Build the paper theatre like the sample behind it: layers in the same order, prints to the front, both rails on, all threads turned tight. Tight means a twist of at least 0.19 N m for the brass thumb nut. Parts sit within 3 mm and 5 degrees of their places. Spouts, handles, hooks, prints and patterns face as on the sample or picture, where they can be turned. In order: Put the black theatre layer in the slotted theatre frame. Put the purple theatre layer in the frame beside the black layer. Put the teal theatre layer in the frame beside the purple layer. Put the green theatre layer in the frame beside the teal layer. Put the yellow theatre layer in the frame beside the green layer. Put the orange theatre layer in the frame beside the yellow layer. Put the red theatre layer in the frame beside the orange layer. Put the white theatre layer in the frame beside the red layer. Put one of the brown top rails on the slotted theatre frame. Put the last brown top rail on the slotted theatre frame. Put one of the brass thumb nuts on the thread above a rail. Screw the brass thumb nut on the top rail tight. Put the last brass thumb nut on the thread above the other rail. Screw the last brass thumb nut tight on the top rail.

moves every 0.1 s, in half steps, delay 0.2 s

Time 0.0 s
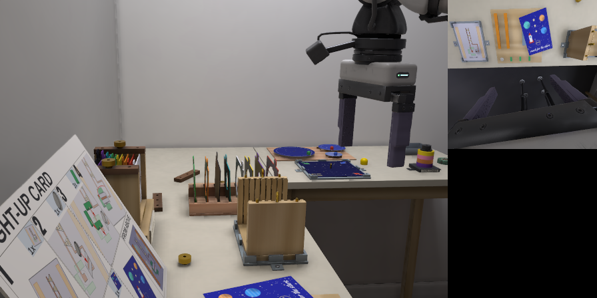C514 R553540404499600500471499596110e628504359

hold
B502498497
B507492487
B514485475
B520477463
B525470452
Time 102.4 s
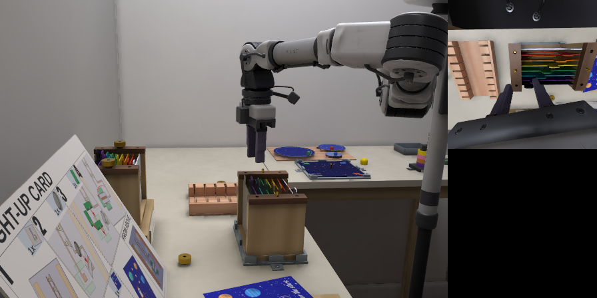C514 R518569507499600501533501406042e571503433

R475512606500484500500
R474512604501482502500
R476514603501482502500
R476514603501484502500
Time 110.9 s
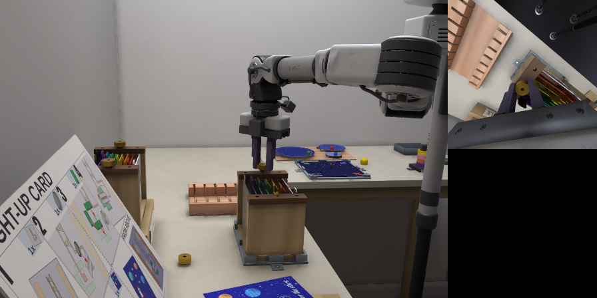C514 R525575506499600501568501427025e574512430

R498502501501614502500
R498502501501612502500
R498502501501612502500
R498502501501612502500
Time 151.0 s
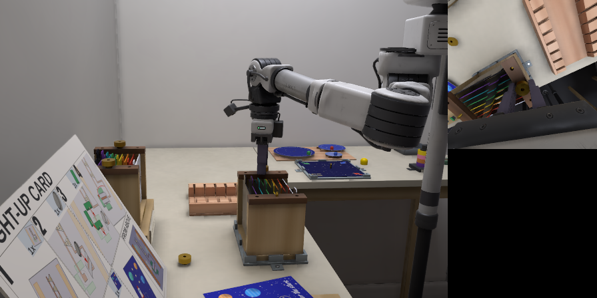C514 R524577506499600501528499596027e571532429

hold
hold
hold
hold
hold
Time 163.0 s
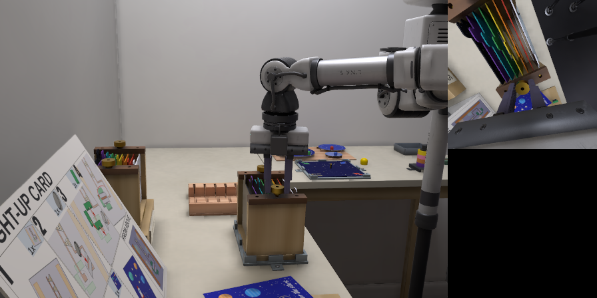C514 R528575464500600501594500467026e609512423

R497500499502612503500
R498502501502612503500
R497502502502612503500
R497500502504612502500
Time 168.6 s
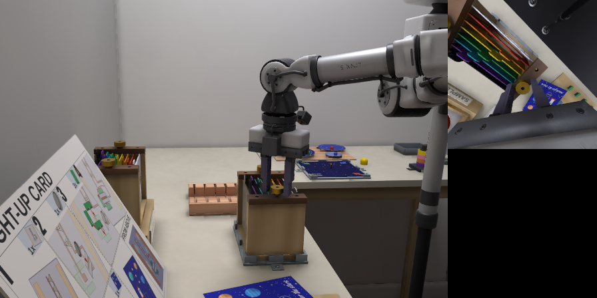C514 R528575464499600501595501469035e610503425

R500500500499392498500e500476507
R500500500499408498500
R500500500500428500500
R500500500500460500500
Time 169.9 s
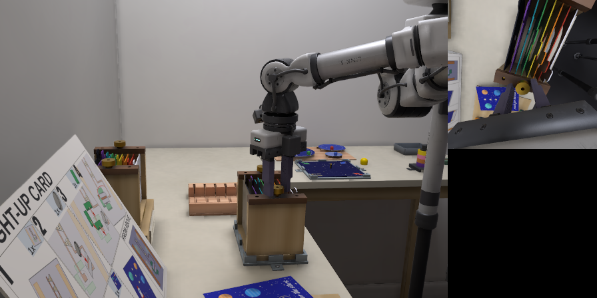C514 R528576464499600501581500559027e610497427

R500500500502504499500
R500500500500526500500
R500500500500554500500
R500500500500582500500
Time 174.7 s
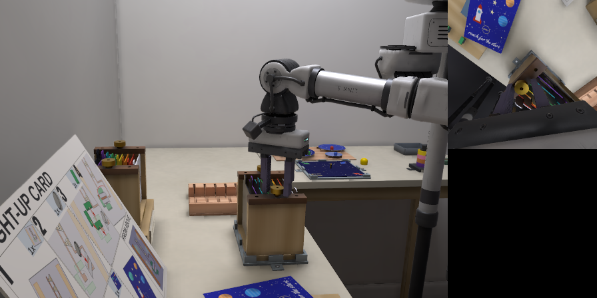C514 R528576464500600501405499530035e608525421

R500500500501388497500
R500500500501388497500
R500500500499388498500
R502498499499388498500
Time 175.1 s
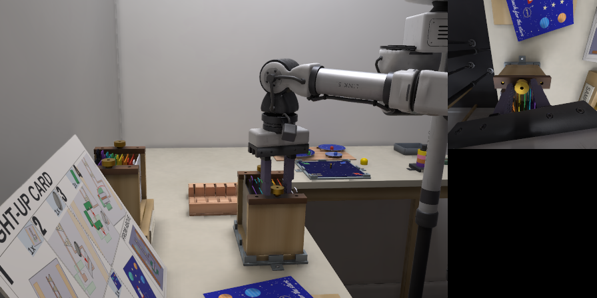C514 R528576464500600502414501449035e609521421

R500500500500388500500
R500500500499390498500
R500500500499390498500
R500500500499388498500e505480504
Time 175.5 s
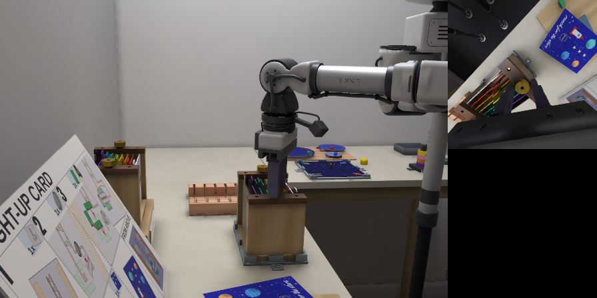C514 R528576464499600502480501402035e609515422

R500500500499388498500
R500498500499388498500
R500498500499388498500
R502500499499388498500e503478505
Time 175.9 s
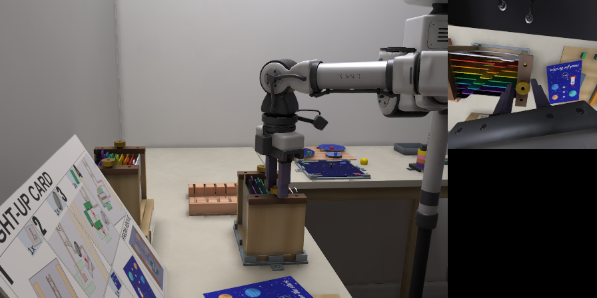C514 R528576464500600501559501419035e609510423

R500500500500388500500
R500500500500388500500
R500500500499388498500
R500500500501400497500
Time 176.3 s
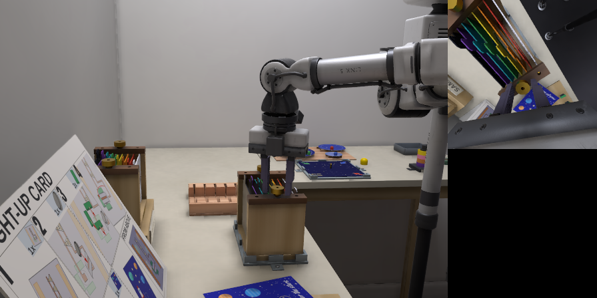C514 R528576464499600501599501489035e610504425

R500500500501418497500
R500500500500444500500e500488504
R500500500500474500500
hold
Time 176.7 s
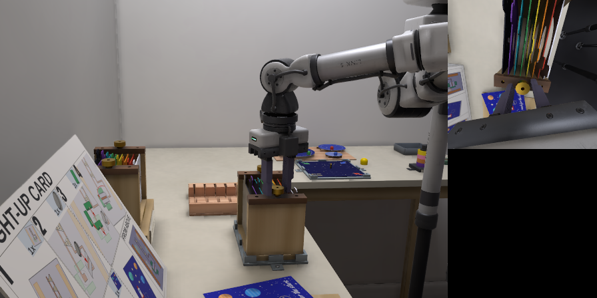C514 R528576464500600502584499554035e610499427

hold
hold
R500500500500500500465
hold
hold
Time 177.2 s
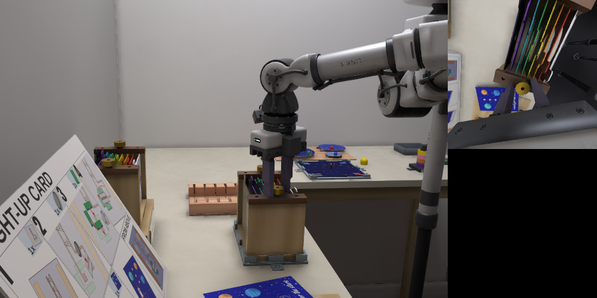C514 R528576464499600502580500560035e610499427

hold
hold
hold
R500500500500516500500
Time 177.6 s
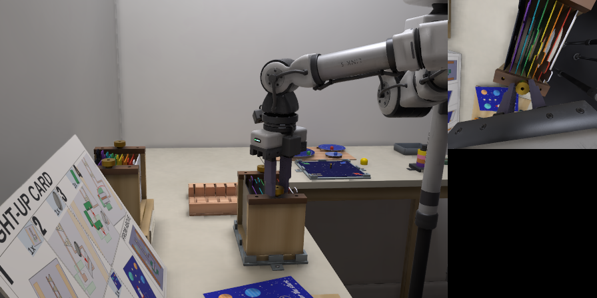C514 R528576464499600502580500560026e610499427

R500500500500542500500
R500500500500570500500
R500500500501594502500
R498500501501606502500
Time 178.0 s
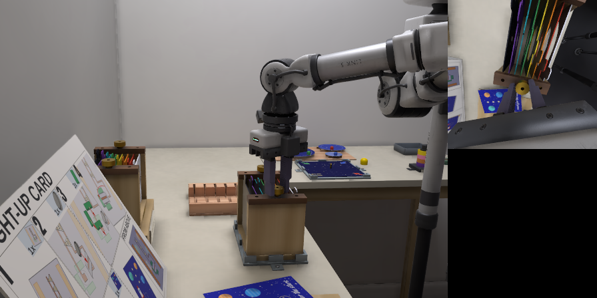C514 R528576464500600502591500542026e610501426

R498500501499610503500
R498500501502612503500
R498500501502612503500
R498500501502612503500
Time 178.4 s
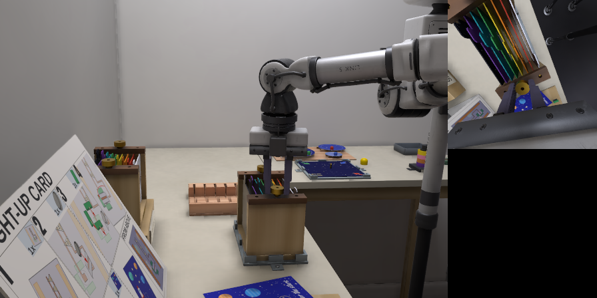C514 R528576464500600501589500455026e609507424

R498500501502612503500
R497500502502612503500
R497500502504612502500e502538492
R497500502505612504500
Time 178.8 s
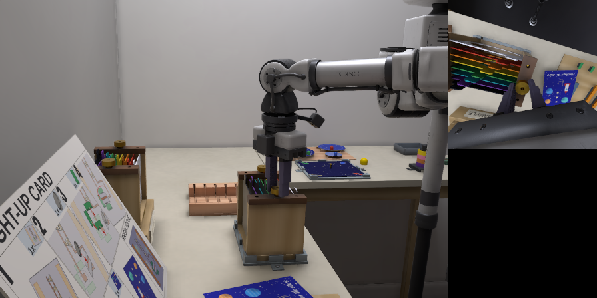C514 R528576464500600500537500407026e609512423

R497500502505612504500
R499500503504612502500
R499500503503612501500
R499500503503612501500
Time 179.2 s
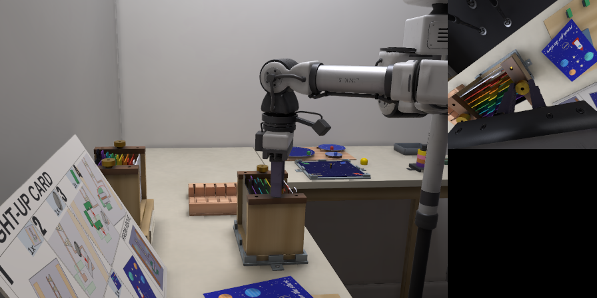C514 R528576464500600501456500410026e609519422

R498500504503612501500
R498500504503612501500
R499500503504612502500
R499500503504612502500
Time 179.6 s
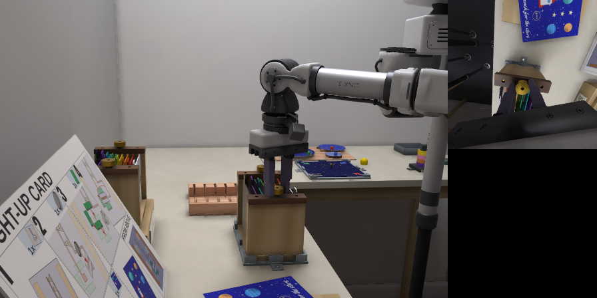C514 R528576464500600500404500472026e608523421

R499500503503612501500
R498500504501612502500
R498500504501612502500
R499500503504612502500
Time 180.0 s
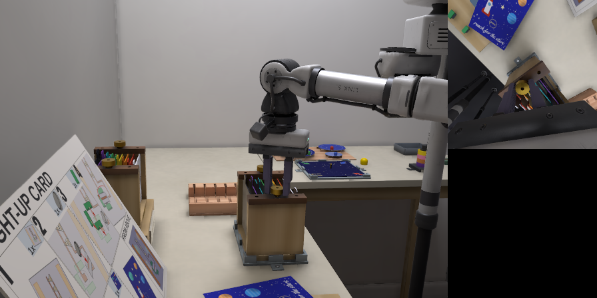C514 R528576464500600501421499561026e608527421

R499500503504612502500
R499500503502602503500
R499500503502584503500
R499500503503556501500
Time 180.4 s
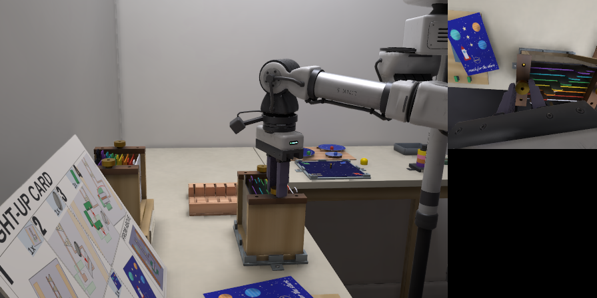C514 R528576464500600501481499598026e608530421

R499500503503526501500
hold
hold
R498500501503498501510
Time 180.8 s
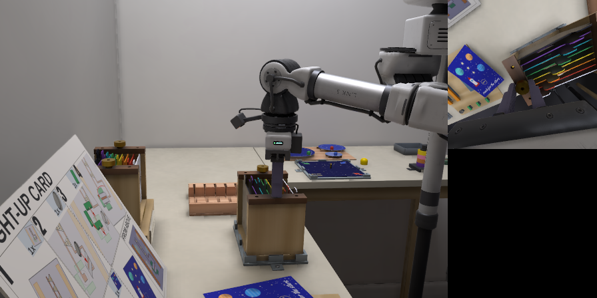C514 R528576464499600501515500599026e607531421

R498500501503498501509
hold
hold
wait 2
R500500500500496500500
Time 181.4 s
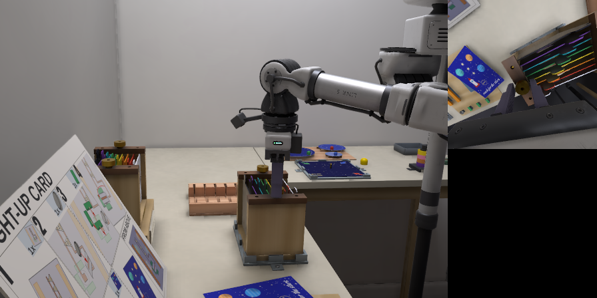C514 R528576464499600501515499599035e608531421

R500500500500472500500
R501500502499444498500
R500500500499418498500
R500500500499400498500
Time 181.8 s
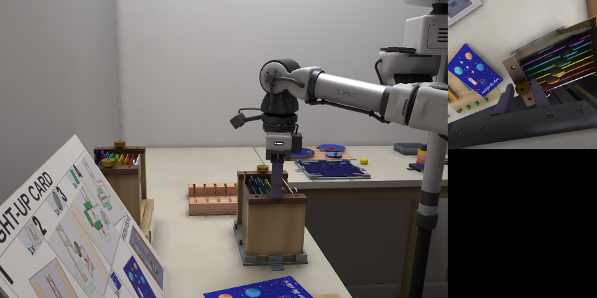C514 R528576464499600501494499600035e608530421

R502500499502390499500
R502500499502388499500e507492500
R500500500499388498500
R498500501499388498500
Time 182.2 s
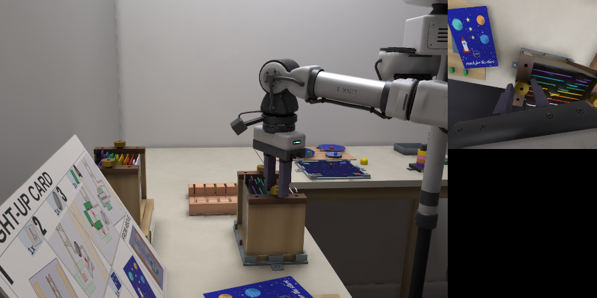C514 R528576464499600502432498574035e608527421

R500500500499388498500
R500500500499388498500e500488500
R500500500500388500500
R500500500500388500500
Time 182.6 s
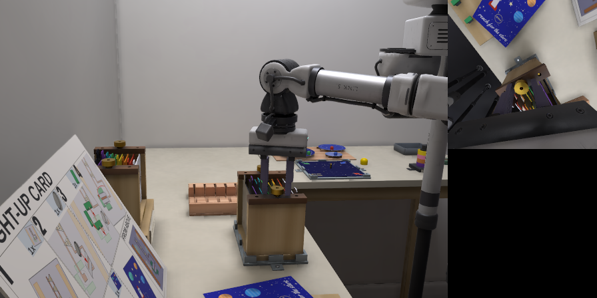C514 R528576464500600501401500489035e608523421

R500500500501390497500
R500500500501390497500
R500500500499388498500
R500500500499388498500
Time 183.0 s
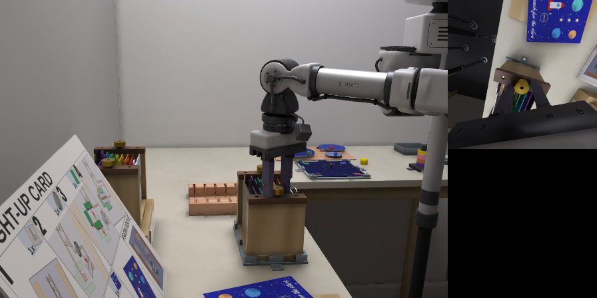C514 R528576464500600502433501426035e609519421

R501500502499388498500
R500500500500388500500e505482504
R502500499500388500500
R500500500499388498500
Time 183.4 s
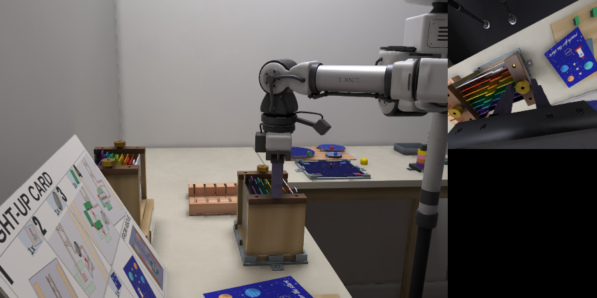C514 R528576464500600501511501401035e609514422

R500498500499388498500
R500500500499388498500
R502500499501388497500e501478506
R500500500499390498500
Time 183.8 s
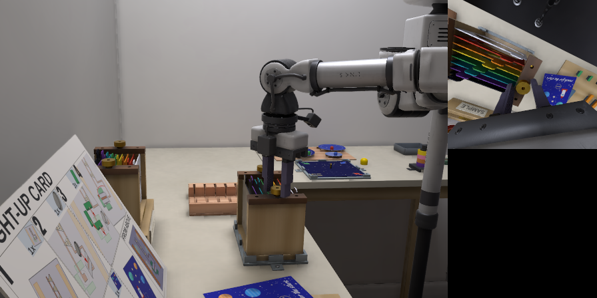C514 R528576464499600501581501441035e610508424

R500500500499390498500
R500500500499392498500
R500500500500406500500e500478507
R500500500500428500500
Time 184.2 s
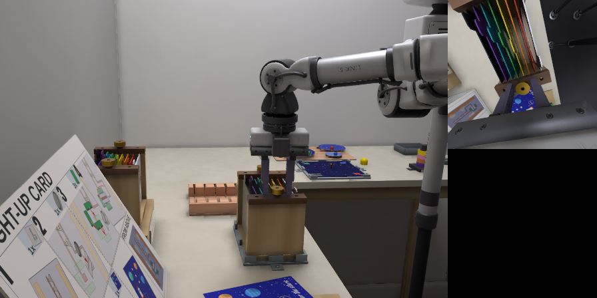C514 R528576464500600501598500520035e610502426

R500500500500460500500
hold
hold
R500500500500500500465
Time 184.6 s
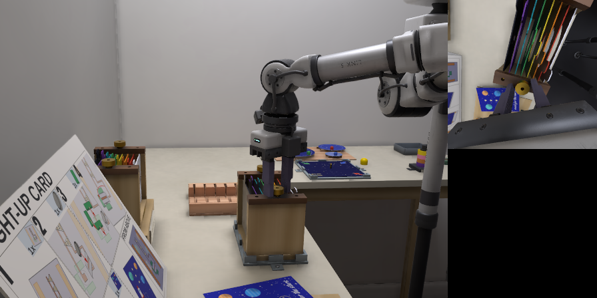C514 R528576464499600501580500560035e610500426

hold
hold
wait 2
R500500500
R500500500500504500500
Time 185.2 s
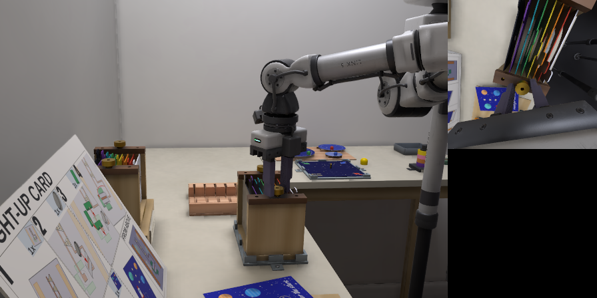C514 R528576464499600501580500560027e610500426

R500500500500528500500
R500500500500556500500
R500500500500582500500
R500500500501602502500
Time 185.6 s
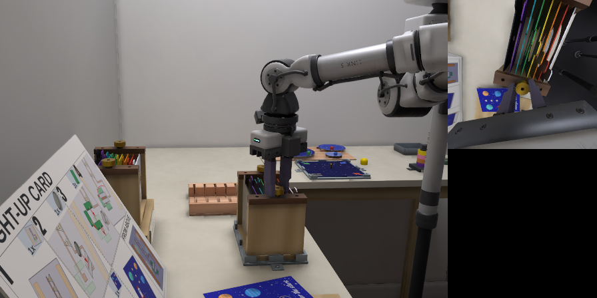C514 R528576464499600501591500541026e610501426

R500500500501610502500
R498500501501612502500
R498500501501612502500e501538490
R497500499502612503500
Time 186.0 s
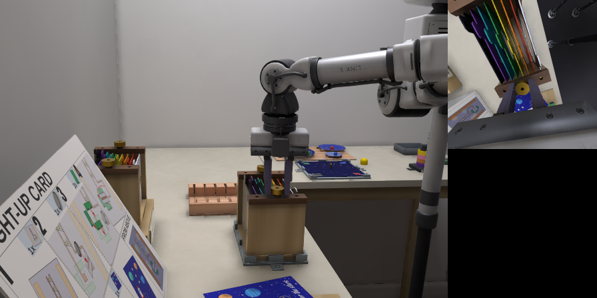C514 R528576464500600501597500475026e609507424

R497500499502612503500
R497500502502612503500
R497500502502612503500
R497500502505612504500
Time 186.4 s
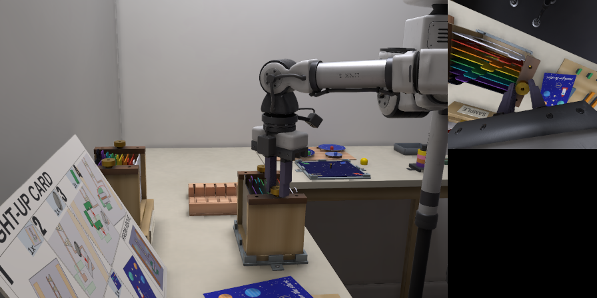C514 R528576464500600500546500411026e609513423

R497500502504612502500
R497500502504612502500
R498500504504612502500
R498500504504612502500
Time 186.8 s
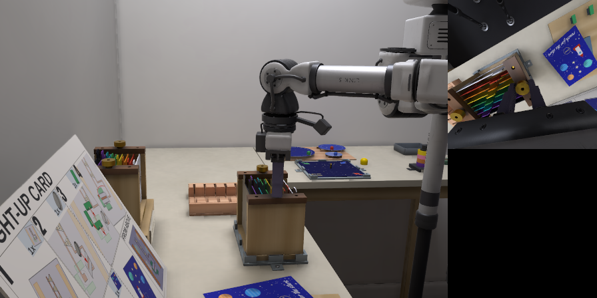C514 R528576464500600500465500406026e609518422

R498500504504612502500
R498500504504612502500
R498500504503612501500
R498500504501612502500
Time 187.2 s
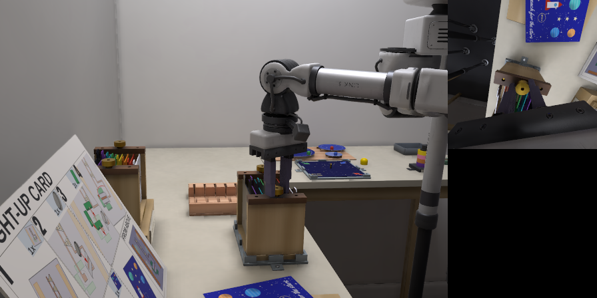C514 R528576463500600501407500463026e609523421

R500500504502612503500
R500500504502612503500
R498500504503612501500
R498500504503612501500
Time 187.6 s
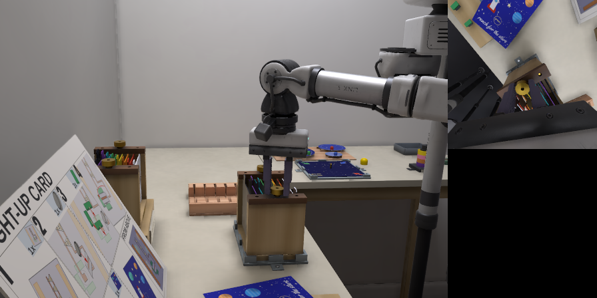C514 R528576463499600501415499553026e608527421

R499500503504612502500
R499500503502610503500
R499500503502592503500
R499500503503570501500
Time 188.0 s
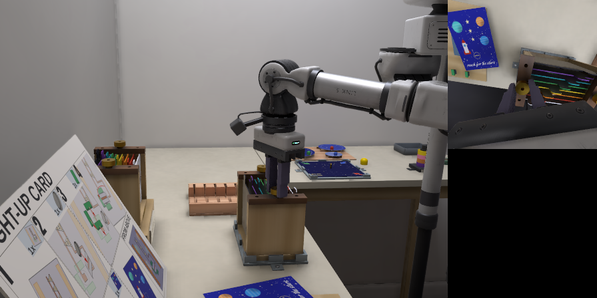C514 R528576464500600501472499596026e607530421

R499500503503540501500
R499500503503514501500
hold
hold
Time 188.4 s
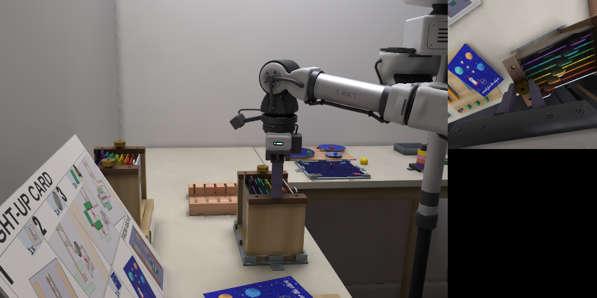C514 R528576464500600500514500599026e607531421

R501500502503500501510
R501500502503500501509
hold
hold
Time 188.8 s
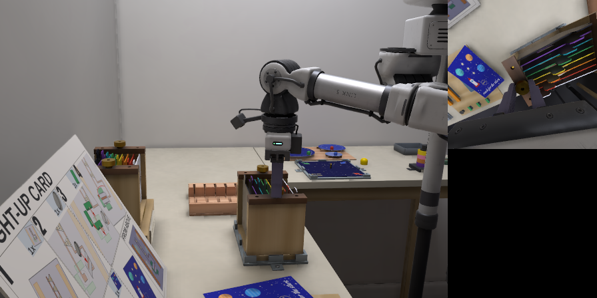C514 R528576464499600501515500599029e607531421

hold
hold
R500500500500486500500
R500500500500460500500
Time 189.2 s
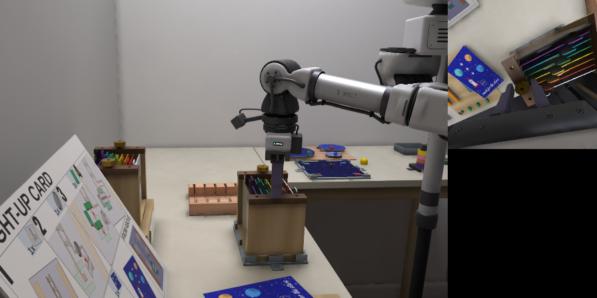C514 R528576464499600501515499599035e608531421

R500500500499430498500
R500500500499406498500
R500500500499394498500e500490500
R500500500502388499500
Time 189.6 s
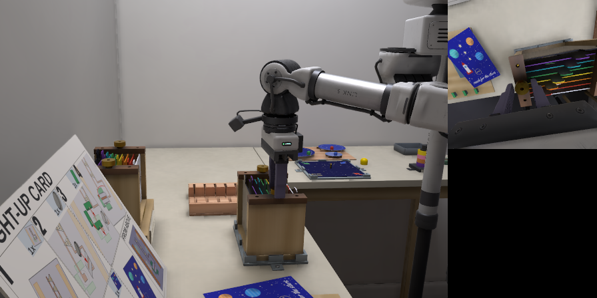C514 R528576464499600501458499591035e608529421

R500500500502388499500
R500500500499388498500
R500500500499388498500
R500500500499388498500e498488501
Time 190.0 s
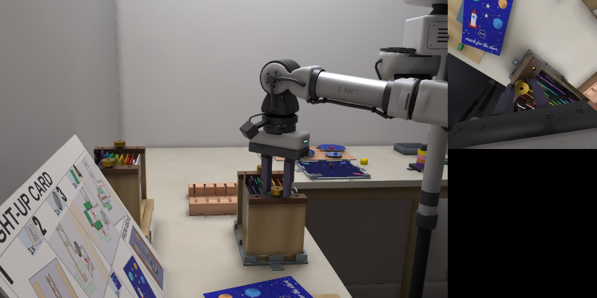C514 R528576464499600501408499540035e608526421

R500500500501388497500
R500500500500390500500
R500500500499390498500
R500500500499388498500
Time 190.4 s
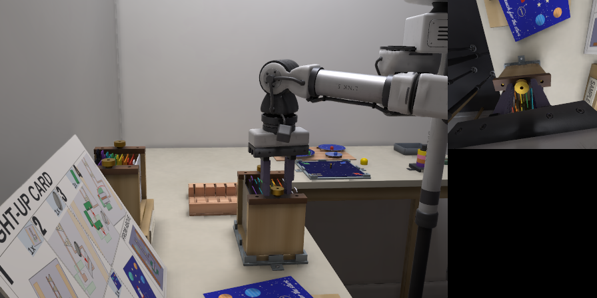C514 R528576464499600501409500459035e609523421

R500500500499388498500
R500500500500388500500
R500500500500388500500
R500500500501388497500
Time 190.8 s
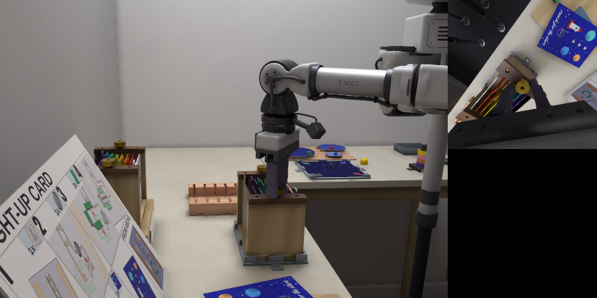C514 R528576464499600501469501405035e609518422

R500500500501388497500e502482503
R500500500499388498500
R500500500499388498500
R502498499499388498500
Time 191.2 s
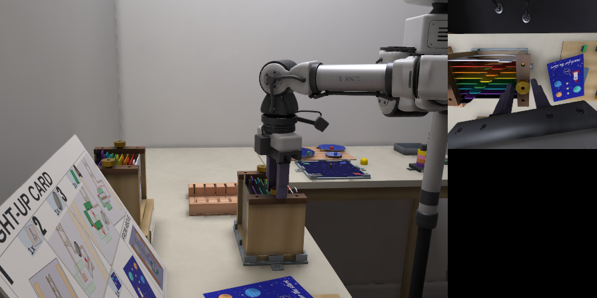C514 R528576464500600502550502413035e609513423

R502500499499388498500e503478505
R500500500499390498500
R498500501499390498500
R500500500499388498500
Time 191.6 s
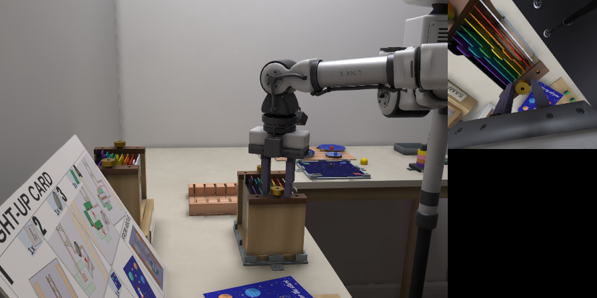C514 R528576464499600501598501479035e610508424

R500500500499398498500
R500500500500416500500e501482506
R500500500500444500500
R500500500500476500500
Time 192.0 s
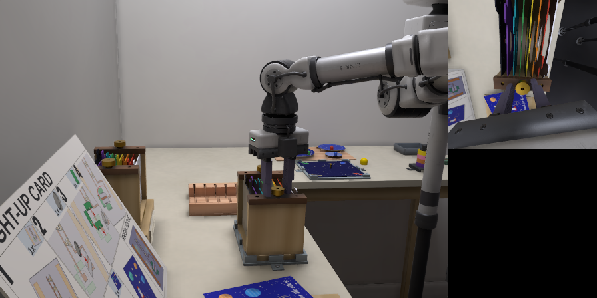C514 R528576464499600501586500550035e610501426

hold
R500500500500500500500
hold
R500500500500500500465
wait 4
